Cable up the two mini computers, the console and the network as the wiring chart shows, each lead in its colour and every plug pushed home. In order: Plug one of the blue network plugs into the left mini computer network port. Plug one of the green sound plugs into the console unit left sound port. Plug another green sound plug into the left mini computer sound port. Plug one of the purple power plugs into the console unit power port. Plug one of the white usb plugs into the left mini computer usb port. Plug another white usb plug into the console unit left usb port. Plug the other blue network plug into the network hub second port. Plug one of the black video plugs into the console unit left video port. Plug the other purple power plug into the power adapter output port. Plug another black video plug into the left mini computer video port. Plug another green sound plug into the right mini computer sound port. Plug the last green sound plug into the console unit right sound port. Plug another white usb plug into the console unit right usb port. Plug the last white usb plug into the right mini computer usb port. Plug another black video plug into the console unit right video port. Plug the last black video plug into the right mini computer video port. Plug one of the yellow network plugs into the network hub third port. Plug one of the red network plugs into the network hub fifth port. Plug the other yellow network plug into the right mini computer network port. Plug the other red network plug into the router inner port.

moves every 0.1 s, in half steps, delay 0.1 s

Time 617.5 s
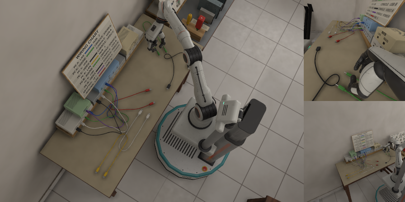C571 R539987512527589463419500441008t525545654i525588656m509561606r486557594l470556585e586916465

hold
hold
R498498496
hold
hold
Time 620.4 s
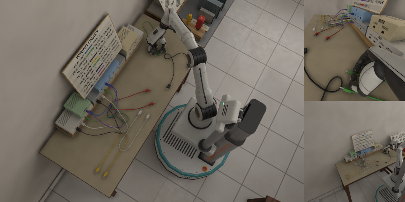C571 R539996508521589460407505463000t525552654i526579656m509562604r486557592l470556583e590908459

Rt501508497i502492496m500500495r500500496l501501496
Rm500500495r500500496l501501496
Rm500500496r500501496
Ri501491496m500500496r500501496l500501497
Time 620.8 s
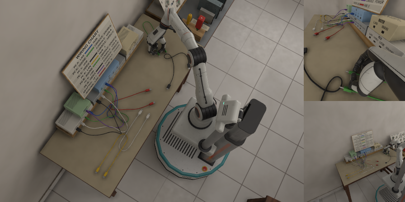C571 R539996509521589460407505463000t525553654i527579656m509561597r486557587l470557578e590908459

Rm500500496r500501496l500501497
Rm500500496r499501496l500501497
R503500497m500501496r499501497l500501497
hold
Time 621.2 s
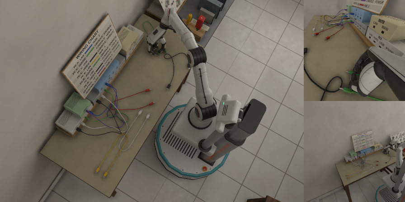C571 R539996508521589459407505463000t525553654i526579657m509562592r486558582l470558574e590908459

R503498497t501509496i502490495m500502498r500502498
R503478497500504500500t501513494i502487493
R501456499500510500500t501512494i502488493r500502499
R500448500501522501500t501510495i502490494l500501499
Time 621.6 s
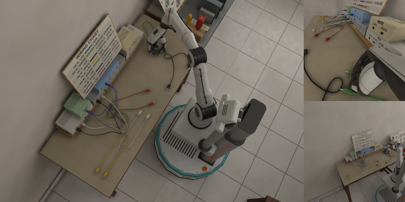C571 R539993508520589459407505465000t525553654i526579657m509564589r486560580l469559573e591907459

R501454501500532500500t501506497i502493496m500500499r499501499
R501460501499538501500i501493496
R500464500500538503500t501508497i502492496
R500468500501538501500t501509496i502490495
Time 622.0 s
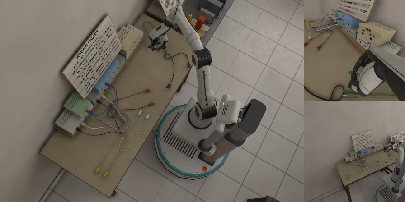C571 R538984509509589455401505488000t525553654i526579657m509564588r485561579l469560572e595900453

R500468500501538501500t501511495i502489494m500500501
R499472499501538501500t501512494i502487493
R500476500501540501500t501513493i502486492
R500480500501540501500
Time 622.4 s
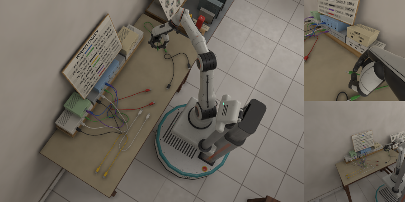C571 R537978509496589454402504517000t525553654i526579657m509564589r485561579l469560572e600892444

R500484500501538501500
R499490499501538501500
R499494499503538500500
R499496499503536500500
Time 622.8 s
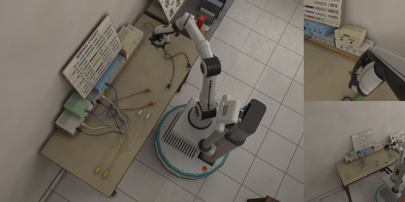C571 R536976510482589457411504545000t525553654i526579657m509564589r485561579l469560572e604886433

R499498499503536500500
R500498500503538500500
R499498499503538500500
R499498499503538500500
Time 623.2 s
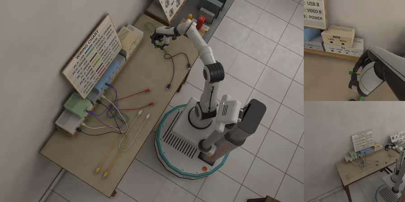C571 R535975511471589465427504569000t525553654i526579657m509564589r485561579l469560572e607882422

R497500497503538500500
R497498497503538500500
R497498497503538500500
R497498497503538500500
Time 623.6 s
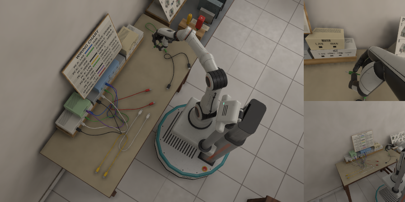C571 R534975511461589475450503587000t525553654i526579657m509564589r485561579l469560572e609880411

R496500499501536499500
R496500499501536499500
R497500497501534499500
R499500499501530499500
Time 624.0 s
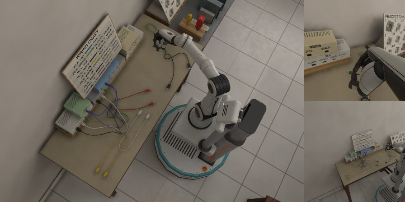C571 R533975512456589487476502597000t525553654i526579657m509564589r485561579l469560572e611879403

R497500500501526499500
R496502499501524499500
R497500497501524499500
R499500499501522499500
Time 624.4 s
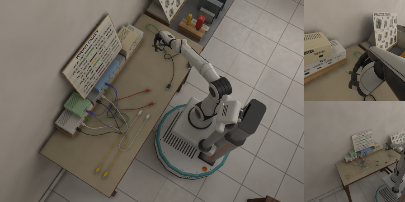C571 R532976512454589497496502600000t525553654i526579657m509564589r485561579l469560572e613878399

R499500501501522499500
R497502500499522499500
R497502500499524499500
R499502501501528499500
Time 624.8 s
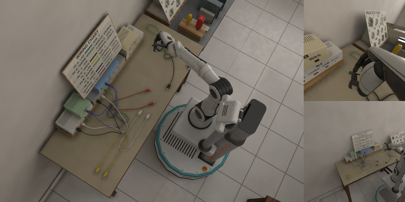C571 R531976512455589504512502599000t525553654i526579657m509564589r485561579l469560572e613878397

R497502500501532499500
R496502499500534500500t503513494
R494504500500536500500
R490506505501538499500
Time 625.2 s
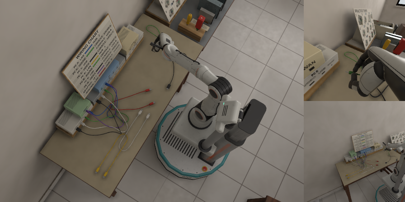C571 R530976513457589515535501594000t525553654i526579657m509564589r485561579l469560572e612878398

R485508508501538499500
R472514515500532500500
R462520520499520499500
R468518517499510499500
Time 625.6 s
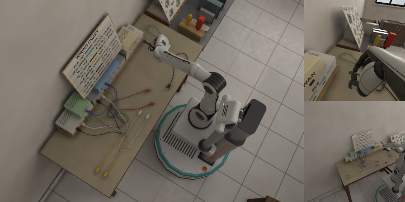C571 R526979516462589526558500582000t525553654i526579657m509564589r485561579l469560572e605879405

hold
hold
Rt502512494i503488493m500500499
Rt501507497i502492496
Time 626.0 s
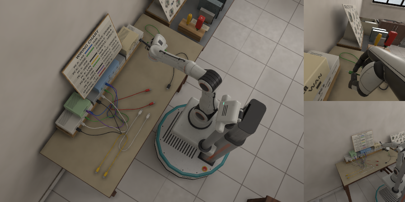C571 R523980518464589527560500580000t525553654i526579657m509564589r485561579l469560572e600880409

Rt501505498i501494497
hold
R501498501
hold
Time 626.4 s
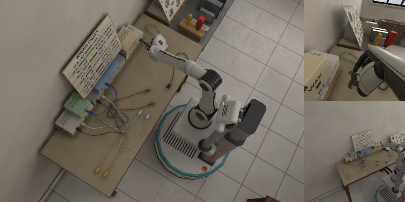C571 R523980518464589527560500580000t525553654i526579657m509564588r485561579l469560572e600880409

hold
R490498499500498500500
R477498498
R472498501499496499500
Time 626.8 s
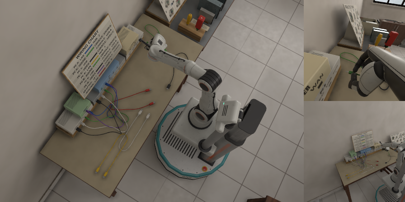C571 R522980518463589526559500581000t525553654i526579657m509564588r485561579l469560572e600880410

R475498504
R478500506m500500501
R483498506
R489498506
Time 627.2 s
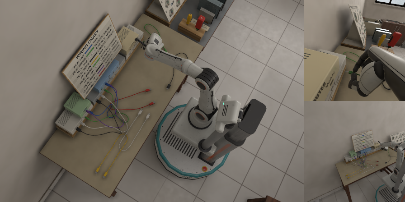C571 R516980519464590525558500582000t525553654i526578657m509564589r485561579l469560572e596881412

R494498503
hold
hold
hold
R500498500
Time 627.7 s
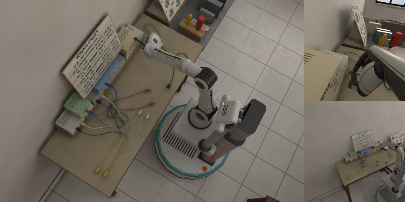C571 R515980520464590525558500582000t525553654i526579657m509564589r485561579l469560572e595882413

R497498500
R496498502
R494498503
R494498503
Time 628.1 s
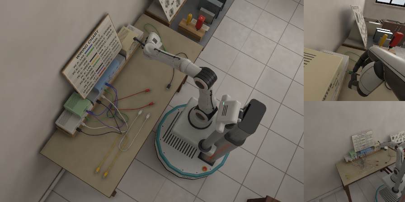C571 R514980520464590525558500582000t525553654i526579657m509564589r485561579l469560572e594882413

R494498503
hold
Rt501507497i501492496
Rt501509496i502491495
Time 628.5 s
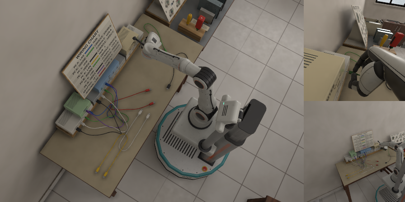C571 R513980520464590525558500582000t525553654i526579657m509564589r485561579l469560572e594882414

Rt501510495i502490494
Rt502511494i503488493
Rt502513494i503487493
R499498501t502517492i503484490l501499501
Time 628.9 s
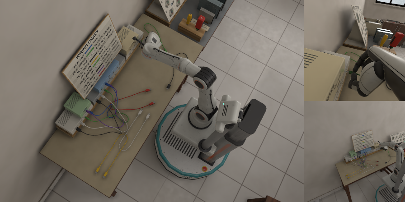C571 R513980520464590525558500582000t525553654i527578657m509564589r485561579l469560572e594882414

R493498504t504524487i504476484r500500501
R489500506501498501500t504525486i504475483
R487500505503502503500t505526485i504474482
R490500505503506503500r500501499
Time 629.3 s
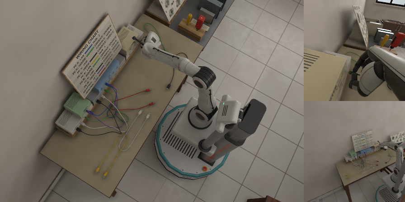C571 R512980521463589526558500582000t524554654i526579657m509564589r486561580l469559573e593882415

R489500506503506503500l500500499
R487500505501508501500
R487500505500508500500
R486500506500506500500
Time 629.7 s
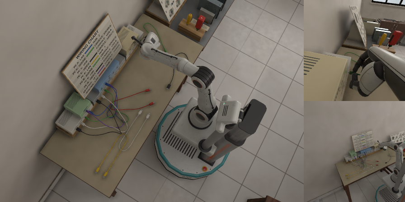C571 R511980522464588529563500578000t522554654i526579657m509564589r486561579l468559572e591883416

R488500507500506500500
R488500507501506499500
R488500507501506499500
R489502506500504500500
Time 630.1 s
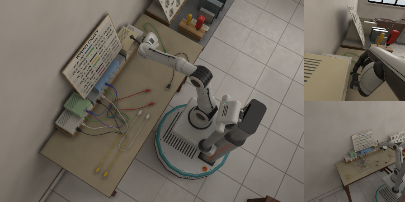C571 R510980522465588531566500575000t521554654i527579657m509564589r486561579l468559572e589884417

R492502506500504500500t510526486
R492500506500504500500
R490500507
R489502509
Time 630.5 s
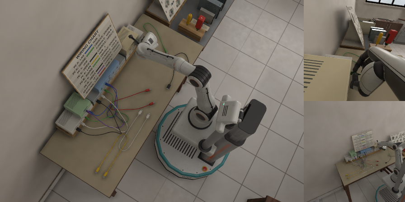C571 R509980523466588532569500573000t521554654i527579657m509564589r486561579l468559572e587885418

Rt507525486
hold
hold
hold
R499502501t507519490i504479487
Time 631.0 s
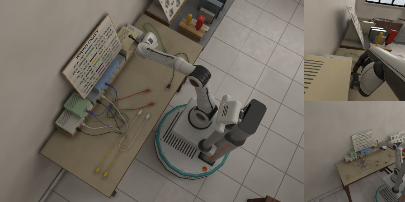C571 R509980523466588532569500573000t519555653i526579657m509564589r486561579l468559572e587885418

Rt502507497i501492496
Rt500499500i500501500
Rt500498500
R501504499t500497500i500502500
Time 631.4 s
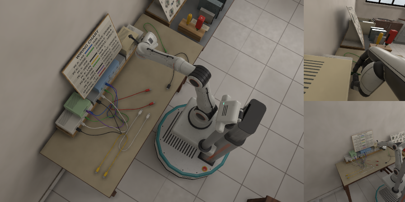C571 R509980523466588532569500573000t519554653i526579657m509564589r486561579l468559572e587885418

R507500496t500497500i500503500
R521480489500494500500t501495500i499507499m500499502r500499502l500499502
R532462486500486500500t503496501m500499508r500500505
R535464489499476501500t504497501i499503500m500497510r500499506l501499506
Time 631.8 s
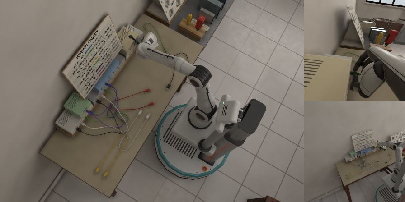C571 R510979522466588532567499574002t519550653i526584657m509563590r486561580l468559572e589884416

R530480495500468500500t504498501i500501500m500499510r500495507l502496506
R525492499500464500500t502498501m499500507r500497508l502498507
R520498499500464500500t501498500m499500503l501499506
R518500501500464500500m500500503r500500503
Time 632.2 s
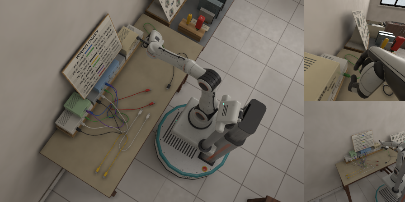C571 R516974520460589523549500587007t524546655i525588657m509561602r486557589l470555580e600880410

R520500502500464500500i499500500r500500502l500500502
R520498502500464500500m500501502r500500502
R518496501499466501500
R516498501499470501500l501500501
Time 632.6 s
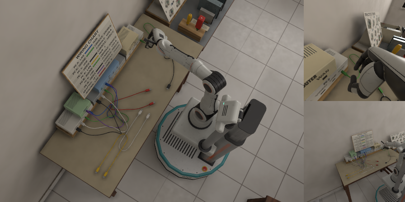C571 R520975520455589511523500597008t524545654i525588657m509561605r486557593l469555584e606879406

R514498502501476501500
R511498502501478501500
R510498501500478500500
R510498501500480500500
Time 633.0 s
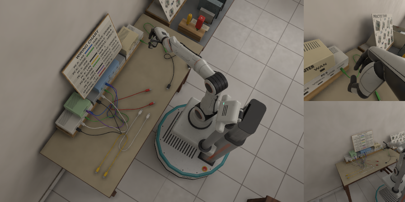C571 R522975520454589502504500600009t524545654i525588657m509562605r486557594l470555585e608879406

R510498501500478500500
R511498500500478500500
R511498500500476500500
R513500501499472501500
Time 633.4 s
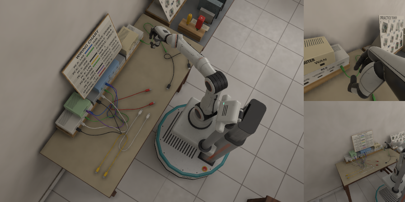C571 R525974520455589494488500599009t524545654i525588657m509562605r486557594l470555585e608879407

R514500502499468501500
R514498502501464501500
R516496501501462501500
R517498502500464500500
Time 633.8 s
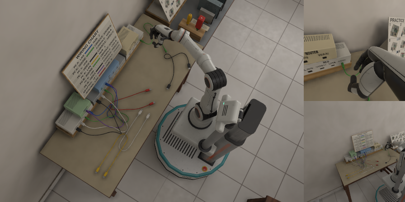C571 R528975520457589484465500594009t524545654i525588657m509562605r486557594l470555585e607880412

R517498502500464500500
R516498501499464501500
R518500501499462501500
R518502501500462500500
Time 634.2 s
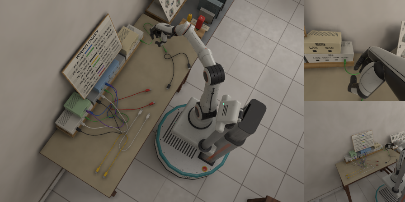C571 R531974520463589473441499580009t524545654i525588657m509562605r486557594l470555585e606882421

R516500501499464499500
R516500501499464499500
R517502499497462500500
R517502499497462500500
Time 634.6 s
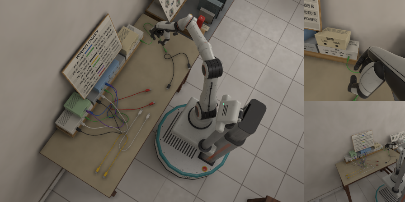C571 R535974520472589465421499561009t524545654i525588657m509562605r486557594l470555585e605885431

R517502499499464499500
R516506498499464499500
R514508500499462499500
R514512500499462499500
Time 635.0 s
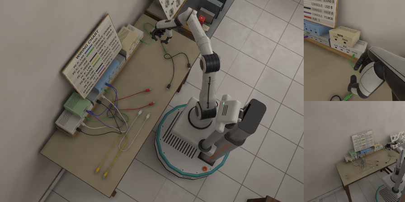C571 R539975519483589458407500537009t524545654i525588657m509562605r486557594l470555585e604891441

R516514498499464499500
R516518498499464499500
R514518500499462499500
R513520498499462499500
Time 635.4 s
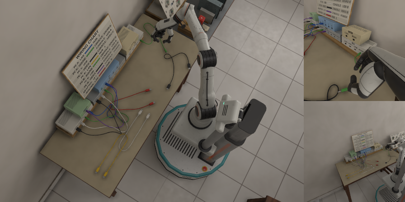C571 R543978520495589456400500509009t524545654i525588657m509562605r486557594l470555585e602898452

R514522497499464499500
R517522497499464499500
R514524497499466499500
R511534497498470496500
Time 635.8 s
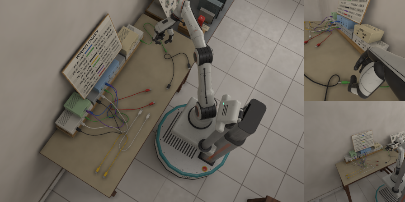C571 R547982520507590456402499482009t524545654i525588657m509562605r486557594l470555585e599906460

R508534497498478496500
hold
hold
R503498497500498500500
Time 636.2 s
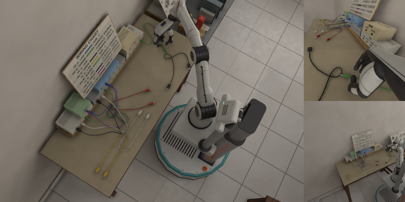C571 R549988520515589457406500466009t524545654i525588657m509562605r486557594l470555585e596912465

hold
hold
R509512478501496499500
R519526463501492499500
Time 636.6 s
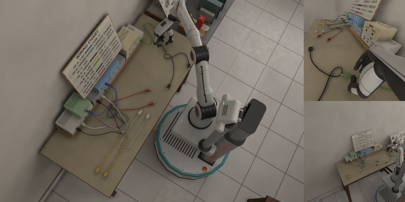C571 R549988520516589457406500465009t524545654i525588657m509562605r486557594l470555585e596912465

R516534468500494500500
R508534486
R503524494
hold
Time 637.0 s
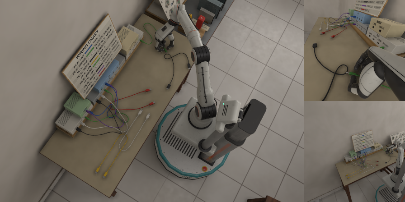C571 R552996514518589458408500462009t524545654i525588657m509562605r486557594l470555585e596910463

hold
Rt500502501i500497500
Rt500505500i501495500
R501502499
Rt500504500i501495500
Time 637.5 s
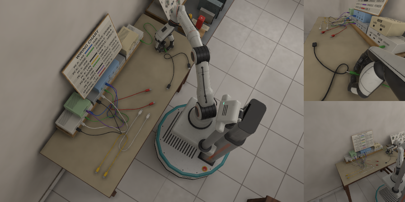C571 R552996514518589458408500462006t525547654i525586657m509562605r486557594l470555585e596910463

Ri500495500
Rt499502500i500495500
Rt499503500i500495500
Rt499504500i500495500
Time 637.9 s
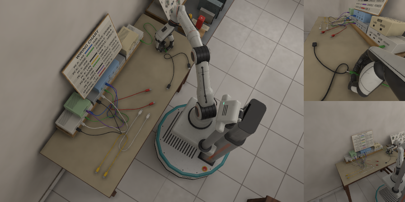C571 R552996514518589458407500462000t525550654i526580657m509562605r486557594l470555585e596910463

Rt499501500i500499499
Rt500504498i501496497m500500497r500500497l500501497
Rt500507496i501493495m500499495r500500496l501500496
Rt500508497m500500495r500500496l501501496
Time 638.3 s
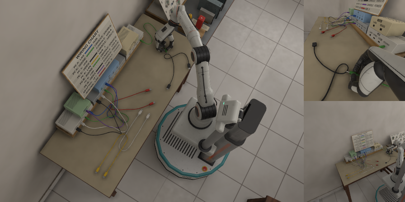C571 R552996514518589458407500462000t525551654i526578656m509562604r486557593l470556584e596910463

Rt500508497i501492496m500500495r500500496l501501496
Rm500500496r500500496l501501496
Rm500500496r500501496l500501497
Rm500500496r500501496l500501497
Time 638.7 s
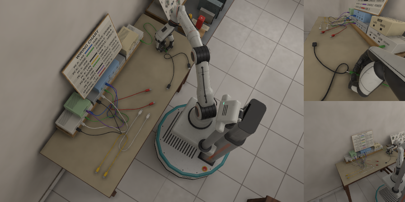C571 R552997514518589458407500462000t525551653i526577656m509562598r486557587l470557578e596910463

Rm500500496r500501496l500501497
Rm500500496r500501496l500501497
hold
Rm500501497r499501497l500501498
